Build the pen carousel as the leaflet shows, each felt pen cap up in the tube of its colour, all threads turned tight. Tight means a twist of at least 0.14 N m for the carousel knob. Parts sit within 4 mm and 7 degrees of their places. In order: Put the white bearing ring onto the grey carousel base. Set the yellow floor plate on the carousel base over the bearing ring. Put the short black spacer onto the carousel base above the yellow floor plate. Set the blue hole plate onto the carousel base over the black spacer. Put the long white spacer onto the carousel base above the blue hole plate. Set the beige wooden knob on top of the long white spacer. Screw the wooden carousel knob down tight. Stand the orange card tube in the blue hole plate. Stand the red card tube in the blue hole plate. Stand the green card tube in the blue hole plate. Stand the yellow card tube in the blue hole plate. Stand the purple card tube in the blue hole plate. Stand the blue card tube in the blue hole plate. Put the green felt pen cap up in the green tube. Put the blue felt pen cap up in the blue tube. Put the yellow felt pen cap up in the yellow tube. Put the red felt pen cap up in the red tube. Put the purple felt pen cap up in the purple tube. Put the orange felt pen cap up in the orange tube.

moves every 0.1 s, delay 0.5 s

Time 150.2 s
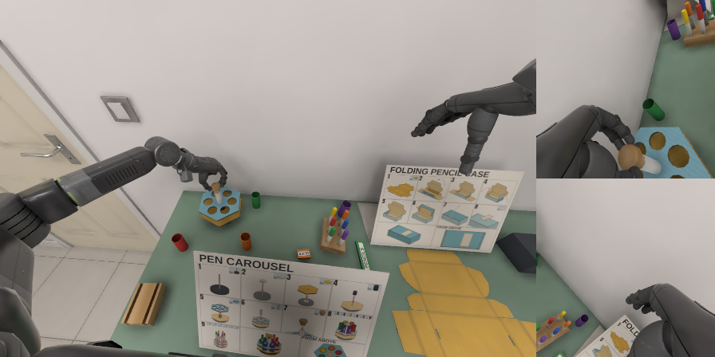C547 R585561327500600500481500598096t515488623i521606624m504606625r487607622l472604602e636555256 L453633365500600501423500436028t515474624i524432625m505431626r490457556l478458551e386578290 E505546

Lr500501504l501502506
Lr500500503
L500495499i500499500r500500502l500500503
L500487499i500499500r500500502l500500502
L500480499r500500502
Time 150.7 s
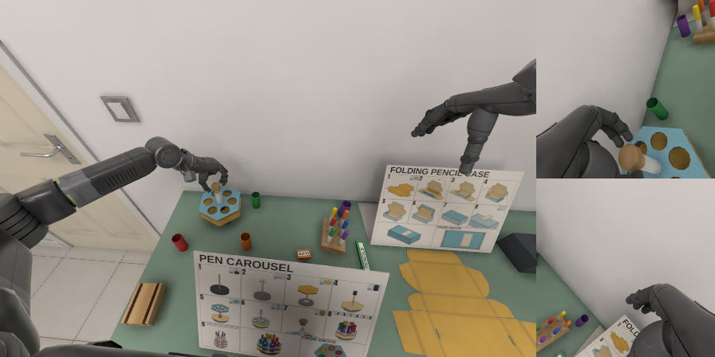C547 R585561327500600500481500598096t515488623i521606624m504606625r487607622l472604602e636555256 L453632365500600500425500434040t516481624i523426625m505425625r490460560l478459554e386577290 E505546

L500479499r500500502
L500484498r500500502
hold
L499497499
hold
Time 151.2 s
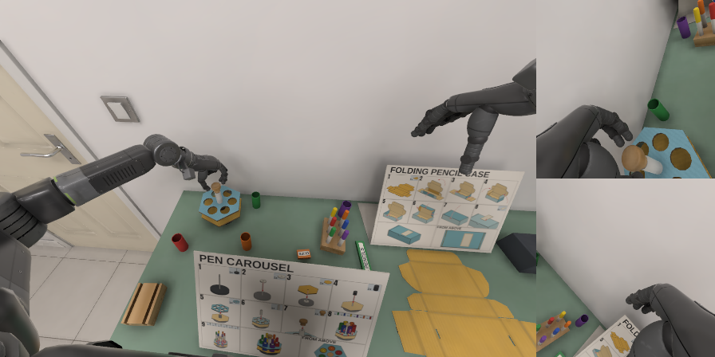C547 R585561327500600500481500598096t515488623i521606624m504606625r487607622l472604602e636555256 L453628365500600501425500434041t516481624i524425625m506425625r490460564l478461559e385576290 E505546

hold
L500499499
Lt499503501i499496502m500504498
Lt499513502i497485502m499517487
Lt499523500i495477500m499529468
Lt500525498i494476497m500524459
Lt501518497i495485497m501511466
Li497493498m501502486
